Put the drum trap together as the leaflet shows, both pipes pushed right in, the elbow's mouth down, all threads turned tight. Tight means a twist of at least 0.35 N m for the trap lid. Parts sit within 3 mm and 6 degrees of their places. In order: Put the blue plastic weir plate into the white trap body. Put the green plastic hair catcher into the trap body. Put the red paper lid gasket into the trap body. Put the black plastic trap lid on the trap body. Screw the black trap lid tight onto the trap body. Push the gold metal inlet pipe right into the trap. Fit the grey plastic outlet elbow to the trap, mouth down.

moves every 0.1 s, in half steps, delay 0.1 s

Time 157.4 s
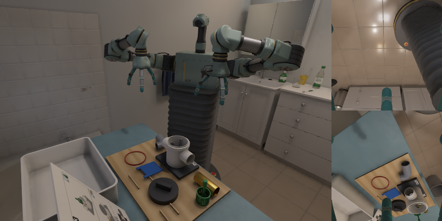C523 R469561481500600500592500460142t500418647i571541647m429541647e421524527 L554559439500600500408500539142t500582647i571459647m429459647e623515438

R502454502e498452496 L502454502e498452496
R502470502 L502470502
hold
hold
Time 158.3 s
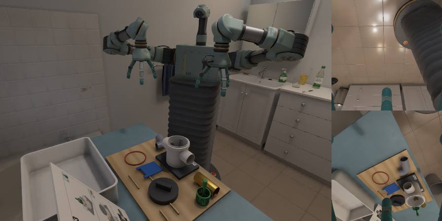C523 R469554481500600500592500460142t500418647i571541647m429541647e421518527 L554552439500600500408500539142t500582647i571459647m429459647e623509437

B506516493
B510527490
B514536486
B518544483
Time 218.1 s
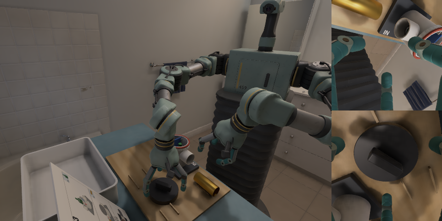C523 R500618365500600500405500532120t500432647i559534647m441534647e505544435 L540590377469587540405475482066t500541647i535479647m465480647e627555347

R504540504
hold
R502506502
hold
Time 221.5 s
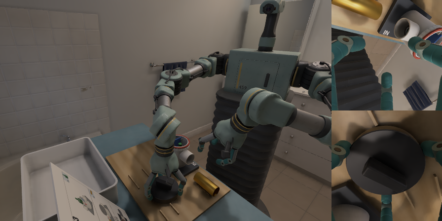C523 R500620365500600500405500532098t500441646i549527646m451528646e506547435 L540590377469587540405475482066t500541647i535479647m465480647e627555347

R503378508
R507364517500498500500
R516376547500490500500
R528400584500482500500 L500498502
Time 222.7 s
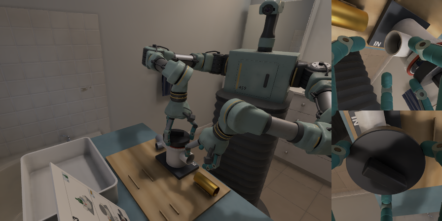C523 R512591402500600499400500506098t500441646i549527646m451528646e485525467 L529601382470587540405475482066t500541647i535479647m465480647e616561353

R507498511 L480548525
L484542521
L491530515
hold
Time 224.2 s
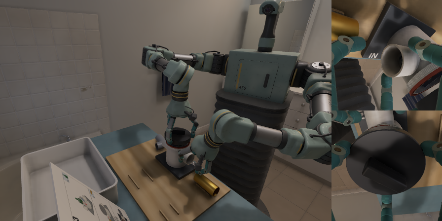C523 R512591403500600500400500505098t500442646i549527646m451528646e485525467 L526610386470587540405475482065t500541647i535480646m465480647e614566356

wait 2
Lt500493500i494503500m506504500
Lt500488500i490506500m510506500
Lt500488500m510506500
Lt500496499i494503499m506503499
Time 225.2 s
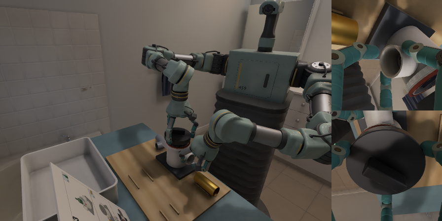C523 R512591403500600500400500505098t500442646i549527646m451528646e485525467 L525610386470587540405475482033t500530645i510494638m474482646e613566356

Li493504498m525520487
Lt500480492i498501501m524522487
Lt500482493i502499503m522522488
Ri468484494 Lt500485494i505497503m518521490
Lt500487495i507496503m515520492
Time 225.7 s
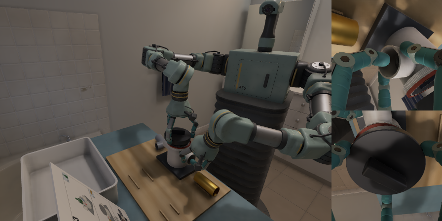C523 R512591403500600500400500505098t500442646i549527646m451528646e485525467 L526610386470587540405475481028t500529646i504497637m475480646e613566356

R506500500498502500500 Lt500489496i508496504m512518494
R512506499498502498500
R514512499498504498500 Lt500485495i499500500m517520492
R512516499 Lt500483494i495503497m519521490
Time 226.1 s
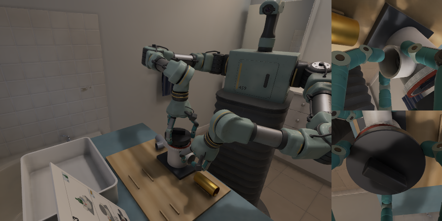C523 R513591403500600500400500506098t500442646i549528646m451528646e485526467 L526610386470587540405475482034t500530646i512493641m474481646e614566356

R508518499
R504516500 Li497502498m518521490
R502514502 Lt500484494i501500500m517521491
R502512502 Lt500485494i502499501m515521491
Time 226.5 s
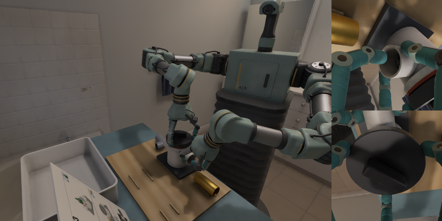C523 R514594402501600499400501507098t500442646i549528646m451528646e484528466 L526610386470587540405475482030t500530646i507496638m474481646e613566356

R502510502 Lt500485495i503498502m514520492
hold
R502504500 Li500500501m515521491
hold
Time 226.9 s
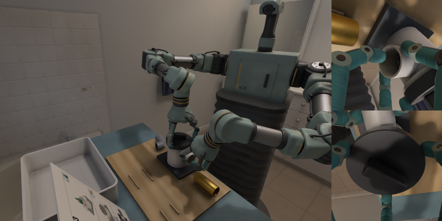C523 R514596403501600500400501507098t500442646i549528646m451528646e484529466 L526610386470587540405475482033t500530646i510494640m474482646e613566356

R502500500500510500500
R502500500500534500500 Li501500500m514520492
R502500500500556500500 Lt500486495i502499501m513520493
R502500500500572500500 Li503498501m511519493
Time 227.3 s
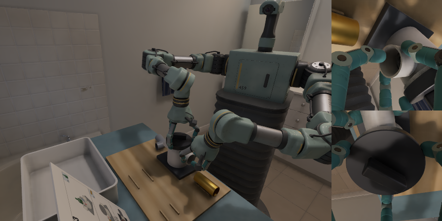C523 R514596403501600500401501515098t500442646i549528646m451528646e484530466 L526610386470587540405475482032t500530646i509495640m474482646e613566356

R502500500498578500500 Lm511519494
R502500500498582500500 Li501499500m511519493
R504500500498582500500 Lt500485494i498501499m513521492
R504500500500582500500
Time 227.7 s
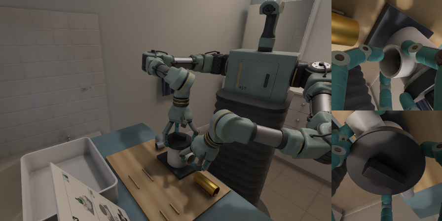C523 R514596403501600499413501548098t500442646i549528646m451528646e484531467 L526610386470587540405475482034t500531646i512493641m474482646e613566356

R504500500500570500500 Lt500483494i497502498m514522491
R502500500500548500500 Lt500482493m515522491
Li498501498
Li499501500m515523491
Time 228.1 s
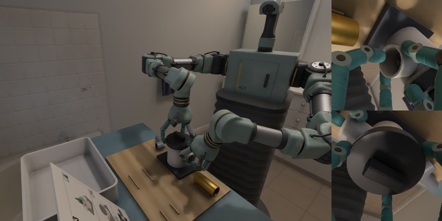C523 R514597403500600499439501579098t500442646i549528646m451529646e484534467 L526610386470587540405475482032t500531646i509495639m474482646e613566356

hold
hold
R502498500
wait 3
Rt500521499i472484496m528484496 Lt501483494i501499500m513523491
Rt500509500i487493500m513493500 Lt501484494m512522492
Rt500499500i500500501m499500500 Li502498501
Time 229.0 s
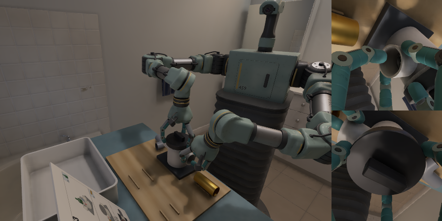C523 R514596403500600499441501580098t500442646i549528647m451529646e484534467 L526610386470587540405475482032t500531646i508495639m474482646e613566356

Rt500498500i501501500m499501500
Rt500497500i502501500m498501500 Lt501483494i499500500m513523491
Rt500496500i503502500m498501500
Rt500494500i506503500m494503500 Lt501482494i498502499m514523491
Rt500496500
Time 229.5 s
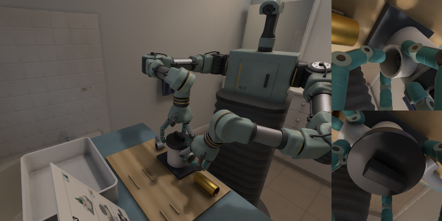C523 R514597403500600499441501580105t500439646i551530647m448531646e484534467 L526610386470587540405475482032t500531646i509495640m474483646e613566356

Rm497502500 Lt501483494i501500500m513523492
Lt501484494i502499501m512522492
Lt501485495i503498502m511520493
R502492502 Lt501485495
R504486502 Lt501485495
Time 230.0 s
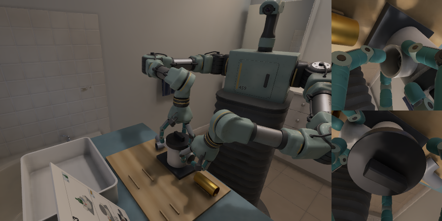C523 R514597403500600499441501580114t500435647i556533647m443533646e484534467 L526610386470587540405475482033t500531646i510495640m473483646e613566356

R502470506 Lt501485495i501499500
R501454512 Lt501485495
R495452538500502500500
R491464570502504500500 Lt501484494i499501499m512521492
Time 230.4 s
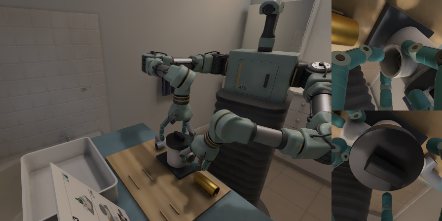C523 R514592404500600499441501580114t500435647i556533647m443533646e483531469 L526610386470587540405475482034t500531646i511494641m473483646e613566356

R488486583
R488504577 Lt501483494i498501499m513521492
R491512539502502500500 Lt501483494m513522492
R494510498 Lt501483494
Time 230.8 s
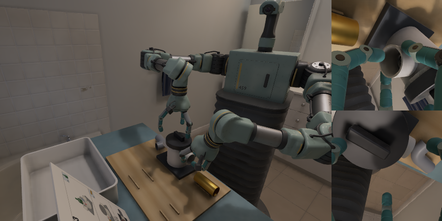C523 R512590415500600499442501581114t500435647i556533647m443533646e480530479 L526610386470587540405475482033t500531646i510494640m473483646e613566356

R488504467 Lt501483494
R477500456
R465500465 Lt501484494m512521492
R452498476
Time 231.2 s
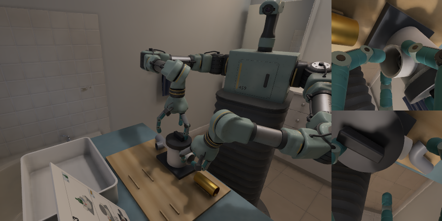C523 R510591412501600500442500582114t500436647i556533647m443533646e481530476 L526610386470587540405475482033t500531646i509495640m473483646e613566356

R446498496
R445498514
R454498531t500502500
R466498546t500504501
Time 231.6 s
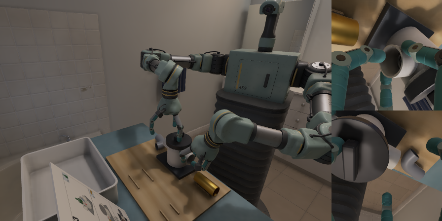C523 R502592411501600500442500581116t500431646i556533647m443533646e480530479 L526610386470587540405475482033t500531646i509495640m473483646e613566356

R486498555
R504498558t500507501
R524498554t500509501
R541498545t500509501
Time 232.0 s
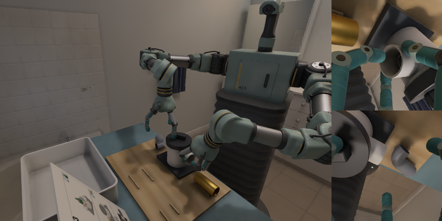C523 R499592418500600500443500582117t500431646i556533647m443533646e479530486 L526610386470587540405475482033t500531646i509495640m473483646e613566356

R554498528t500507501
R561498511
R561498489
R554498470t500497500
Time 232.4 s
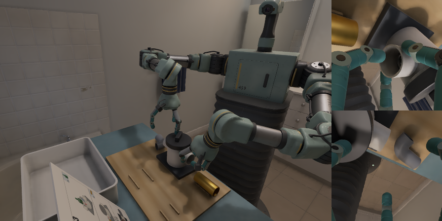C523 R505592422500600500443500582110t500441647i556533647m443533646e479530487 L525610386470587540405475482033t500531646i509495640m473483646e613566356

R539498457t500494499
R522498447t500492499
R502498444t500491499
R482498446t500490499
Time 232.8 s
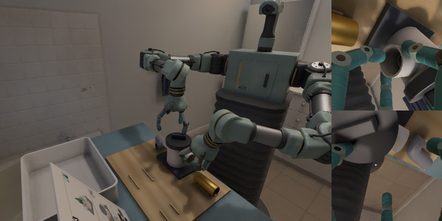C523 R511592416500600500443500582110t500441647i556533647m443533646e481530478 L526610386470587540405475482033t500531646i509495640m473483646e613566356

R465498457t500491499
R452498472t500493499
R446498492t500496499
R447498512
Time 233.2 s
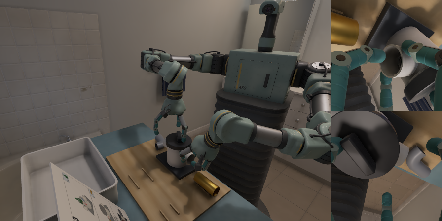C523 R506592410500600501442500581117t500431646i556533647m443533646e481530476 L526610386470587540405475482033t500531646i509495640m473483646e613566356

R456498531t500502500
R466498546t500504501
R484496553t500507501
R502496558t500509501
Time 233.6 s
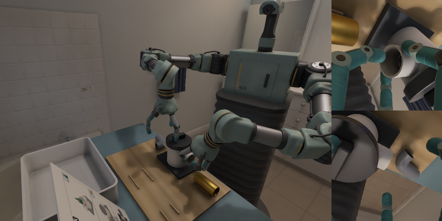C523 R499592413500600500442500582120t500427645i556533647m443533646e480530482 L526610386470587540405475482033t500531646i509495640m473483646e613566356

R524498556t500510502 Lt501483494m512521492
R543498547t500510502
R556498532t500509501
R563498513
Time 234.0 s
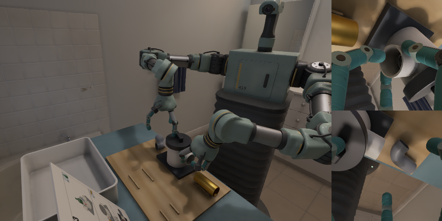C523 R501592421500600500443500582113t500437647i556533647m443533646e479530488 L525610386470587540405475482033t500531647i509495640m473483646e613566356

R561498491t500501500
R554498472t500497500
R541498457t500495500
R524500448t500493500
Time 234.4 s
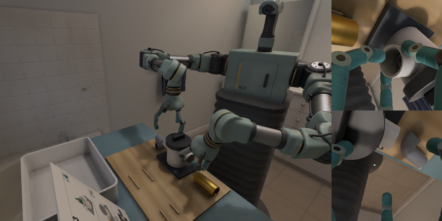C523 R509592420500600500443500582109t500443647i556533647m443533646e480531482 L526610386470587540405475482033t500531647i509495640m473483646e613566356

R504498444t500491499
R484498447t500490499
R467498457t500491499
R454498470t500492499
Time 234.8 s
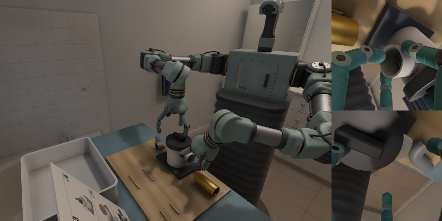C523 R510592412500600501442500582113t500436647i556533647m443533646e481530476 L526610386470587540405475482033t500531647i509495640m473483646e613566356

R449498490
R447498510
R454498529t500502500
R465498543t500504500
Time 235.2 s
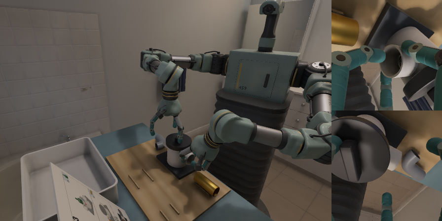C523 R503593410500600500442500581118t500429646i556533647m443533646e481530477 L526610386470587540405475482033t500531646i509495640m473483646e613566356

R482498553t500506501
R502498558t500508501
R522496556t500509502
R540496549t500510502
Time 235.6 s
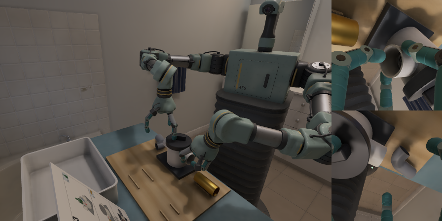C523 R499593417500600500443500582118t500429645i556533647m443533646e479530486 L526610386470587540405475482033t500531646i509495640m473483646e613566356

R541498535t500509501
R533498520t500506501
hold
Rt500499500
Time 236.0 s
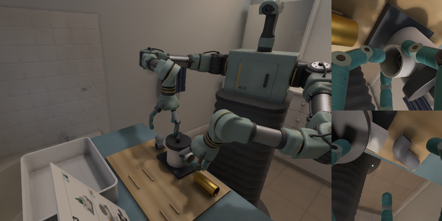C523 R503593422500600500443500582110t500441647i556533647m443533646e479530488 L526610386470587540405475482033t500531647i509495640m473483646e613566356

Rt500497499
Rt500495499
Rt500494499
R510482499500496500500t500493499
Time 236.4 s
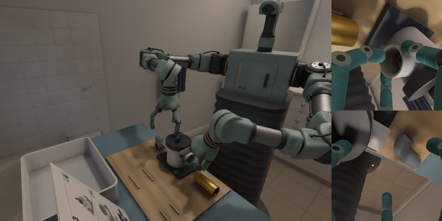C523 R503593423500600500443500582110t500440647i556533647m443533646e479530488 L525610386470587540405475482033t500531646i509495640m473483646e614566356

R512460495500492500500t500493499
R522454474500474500500t500492499
R534464446500450500500
R546484421500428500500t500492499
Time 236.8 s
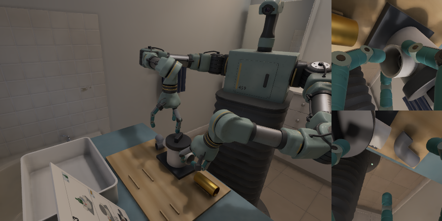C523 R504589422500600500440500580112t500438647i556533647m443533646e479528487 L526610386470587540405475482033t500531646i509495640m473483646e614566356

R551498408500416500500t500498500
R545516413500422500500t500502501
R537534431498438500500t500503501
R525548456498460500500
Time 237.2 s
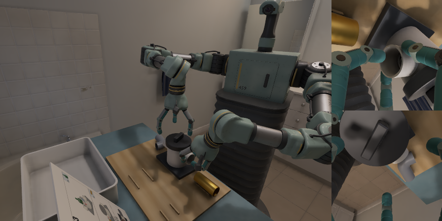C523 R511588409500600501414500550116t500432646i556533647m443533646e483525473 L526610386470587540405475482033t500531646i509495640m473483646e613566356

R516556479
R507546492t500501500
hold
hold
